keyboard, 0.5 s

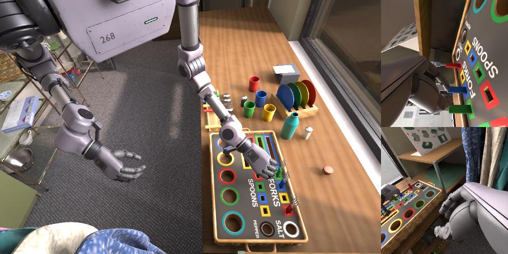R -231 578 336, 62 69 38, 40 14 -91, 26, tips 15 26 125, 22 67 125, 5 67 125, -13 68 122, -33 68 109. L 246 720 351, 75 66 -7, -12 24 96, 2, tips 15 -34 123, 21 -58 124, 5 -43 73, -11 -40 65, -27 -38 58. Base. Camera 851, -7 77 64, 100 9 0

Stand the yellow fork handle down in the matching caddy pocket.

R> x1 L> a23 f9 w91 e4 j20 z7 index 0 -2 0 little 0 -1 1
